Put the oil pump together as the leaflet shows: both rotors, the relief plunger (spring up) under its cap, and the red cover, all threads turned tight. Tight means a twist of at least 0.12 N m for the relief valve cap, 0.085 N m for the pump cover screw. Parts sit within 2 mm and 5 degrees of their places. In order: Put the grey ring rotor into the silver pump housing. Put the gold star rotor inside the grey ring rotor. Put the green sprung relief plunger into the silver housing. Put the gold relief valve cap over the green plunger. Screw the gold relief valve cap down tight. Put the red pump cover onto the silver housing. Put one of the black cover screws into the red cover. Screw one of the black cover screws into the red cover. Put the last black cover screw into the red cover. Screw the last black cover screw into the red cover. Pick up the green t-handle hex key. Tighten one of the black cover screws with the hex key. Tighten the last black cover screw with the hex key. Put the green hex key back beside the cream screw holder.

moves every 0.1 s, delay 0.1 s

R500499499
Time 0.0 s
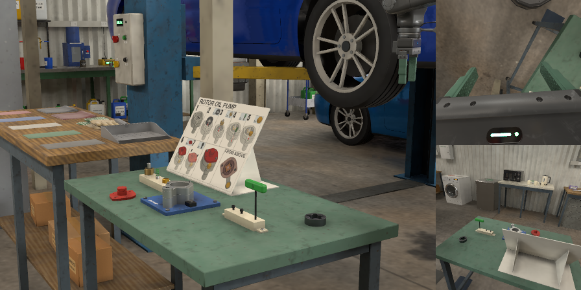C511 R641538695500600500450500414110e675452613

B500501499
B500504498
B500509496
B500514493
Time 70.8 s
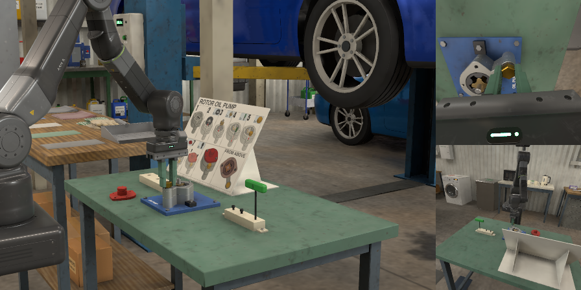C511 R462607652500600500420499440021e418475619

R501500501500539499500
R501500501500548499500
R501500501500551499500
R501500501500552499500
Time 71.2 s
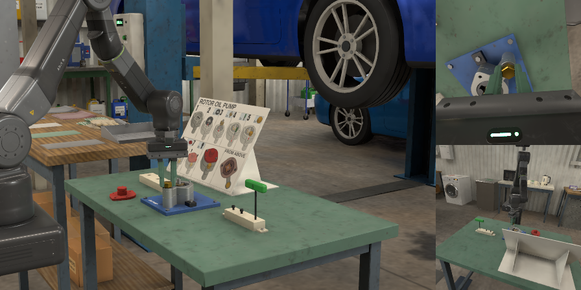C511 R462607652500600499402500483021e418475619

R501500501500552499500
R502500501500551499500
R502500501500551499500
R502500501500552499500
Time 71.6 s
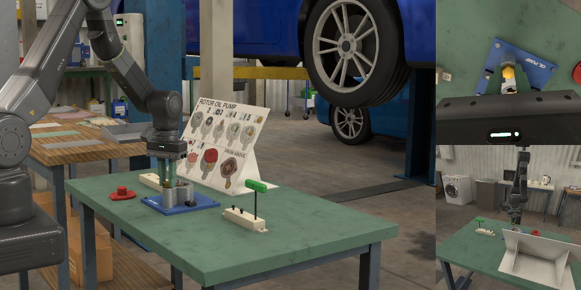C511 R462607652499600499422500563021e418475619

R502500501500552499500
R502500500500551499500
R502500500500551499500
R502500500500552499500
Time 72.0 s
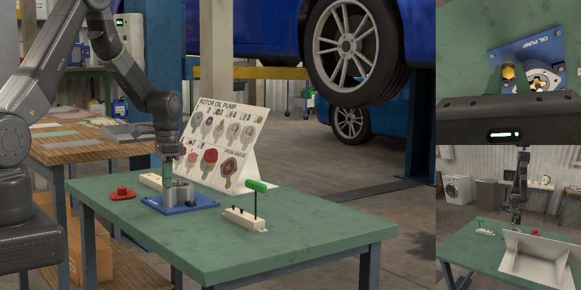C511 R462607652499600500487500599021e418475619

R502500500500552499500
R502500500500551499500
R502500499499551499500
R502500499499551499500
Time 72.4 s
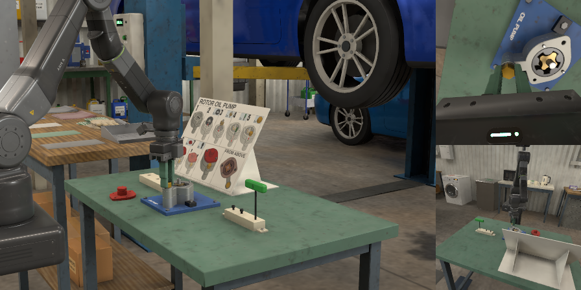C511 R462608652499600500552500586021e418475619

R502500499500551500500
R502500499500552500500
R502500499499552499500
R502500499500551499500
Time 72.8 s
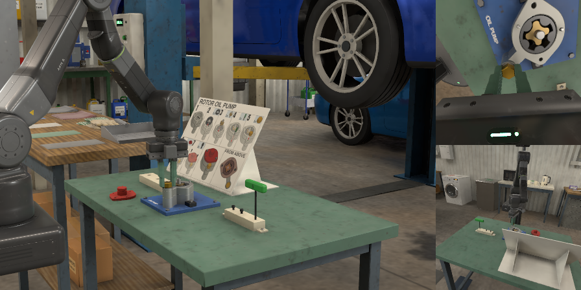C511 R462608652499600501599501517021e418475619

R501500499500549500500
R501500499500533500500
hold
hold
